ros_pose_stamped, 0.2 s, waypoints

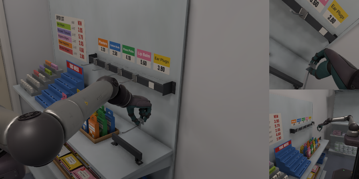R 563 -125 175, 23 0 -97, 97 -1 23, 14, tips 15 30 125, 24 60 125, 7 60 125, -10 41 57, -22 40 53. Base. Camera -1 -759 642, 60 71 -37, 77 -64 1
pose: {position: {x: 0.5632, y: -0.1254, z: 0.1746}, orientation: {x: 0.705, y: 0.699, z: 0.082, w: 0.084}}
gripper: {position: 0.0144}
thumb: {thumb_x: 0.0150, thumb_y: 0.0305, thumb_z: 0.1247}
index: {index_x: 0.0242, index_y: 0.0596, index_z: 0.1254}
middle: {middle_x: 0.0066, middle_y: 0.0602, middle_z: 0.1252}
ring: {ring_x: -0.0097, ring_y: 0.0413, ring_z: 0.0575}
little: {little_x: -0.0215, little_y: 0.0405, little_z: 0.0527}
base: {forward: 0.0000, left: 0.0000, turn_left: 0.000}

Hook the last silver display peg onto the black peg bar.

pose: {position: {x: 0.5816, y: -0.1089, z: 0.2358}, orientation: {x: 0.705, y: 0.698, z: 0.085, w: 0.087}}
gripper: {position: 0.0003}
thumb: {thumb_x: 0.0161, thumb_y: 0.0436, thumb_z: 0.1208}
index: {index_x: 0.0232, index_y: 0.0545, index_z: 0.1237}
middle: {middle_x: 0.0060, middle_y: 0.0559, middle_z: 0.1234}
ring: {ring_x: -0.0097, ring_y: 0.0418, ring_z: 0.0563}
little: {little_x: -0.0215, little_y: 0.0414, little_z: 0.0509}
base: {forward: 0.0003, left: 0.0007, turn_left: 0.000}
